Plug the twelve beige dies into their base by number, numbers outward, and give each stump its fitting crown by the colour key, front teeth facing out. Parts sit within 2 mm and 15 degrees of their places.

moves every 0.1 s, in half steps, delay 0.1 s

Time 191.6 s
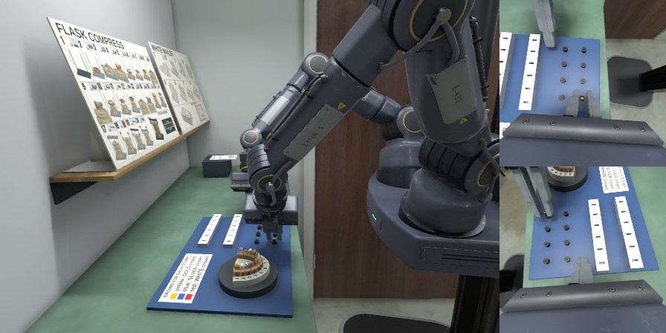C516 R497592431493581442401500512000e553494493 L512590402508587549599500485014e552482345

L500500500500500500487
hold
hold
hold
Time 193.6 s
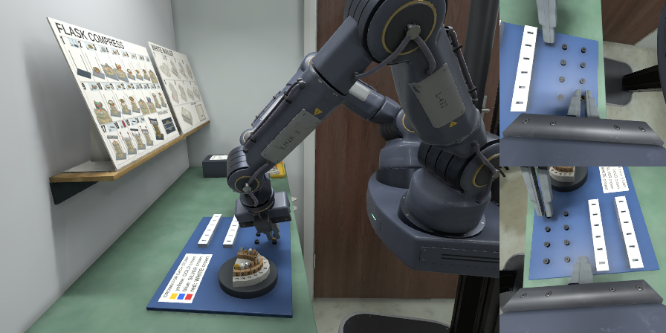C516 R497592431493581442401500512000e553494493 L511590402520586547598485485008e547485348

L518494499506502534500
L518494499506502532500
L520494499506502530500
L520494497506502528500
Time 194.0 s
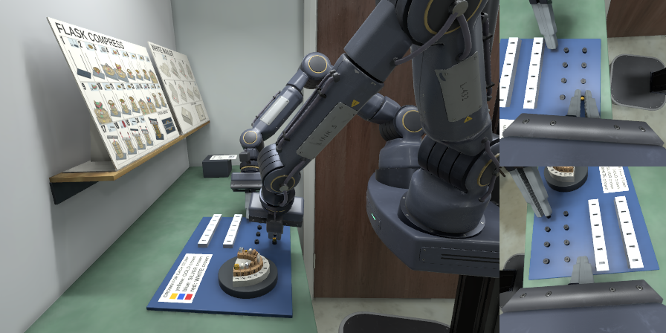C516 R497592431493581442401500512000e553494493 L512590402496586551598513486008e555480344

L520494497503502524500
L520494497501504512500
L518494497500504502500
hold
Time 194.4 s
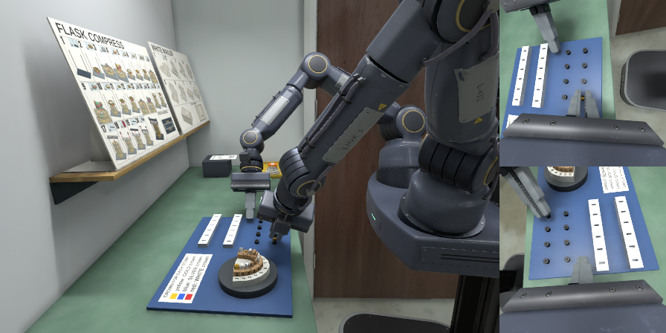C516 R497592431493581442401500512000e553494493 L512590402482583553594530486008e560480339

hold
L518496499502502508500
L520496499505502520500
L520496499505502526500
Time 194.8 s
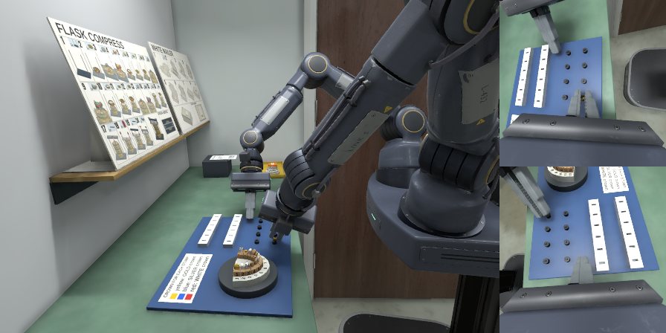C516 R497592431493581442401500512000e553494493 L512590402477581554592536486008e561481337

L520496499503502524500
L520496499503502512500
hold
L518496499500504496500
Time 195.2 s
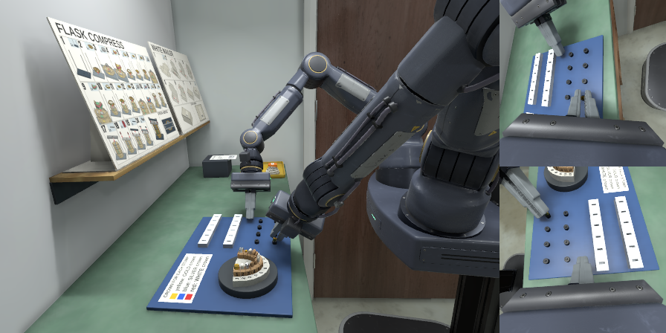C516 R497592431493581442401500512000e553494493 L512590402464575556586550488007e565487328

hold
L516496499
L508496500499502486500
L498496502497502476500
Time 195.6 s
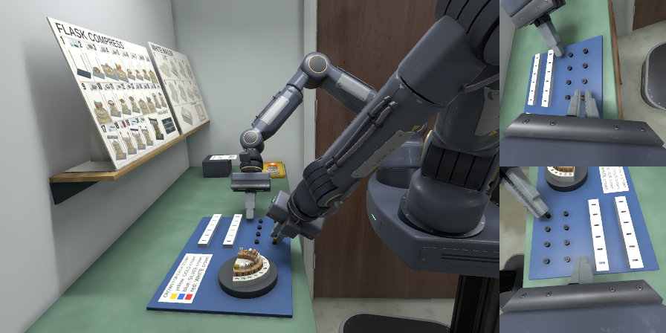C516 R497592431493581442401500512000e553494493 L513590402465575556586550487008e565487328

L490496505496502468500
L484494505496500464500
L482494505494498464500
L480494505494498466500
